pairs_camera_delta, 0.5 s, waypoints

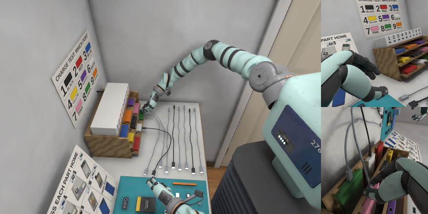R -94 10 1098, -76 43 49, -5 71 -70, 0, tips 15 30 104, 13 49 105, 5 37 55. L -10 282 751, -17 -1 99, 84 52 15, 26, tips 13 -20 104, 18 -58 105, 4 -58 105. Base. Camera 875, 0 -70 -71

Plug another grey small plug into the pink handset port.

R: position x=-11 y=-2 z=-1 rotation rx=+0.0 ry=+0.0 rz=+0.2 thumb thumb_x=+0 thumb_y=+21 thumb_z=-9 index index_x=+4 index_y=-21 index_z=-9 middle middle_x=+0 middle_y=+1 middle_z=-2 | L: position x=-1 y=+0 z=+1 rotation rx=+0.0 ry=+0.1 rz=+0.0 grip=+1 thumb thumb_x=+0 thumb_y=+0 thumb_z=+0 index index_x=+0 index_y=+0 index_z=+0 middle middle_x=+0 middle_y=+1 middle_z=+0 | base forward=+0 left=+0 turn_left=+0.0
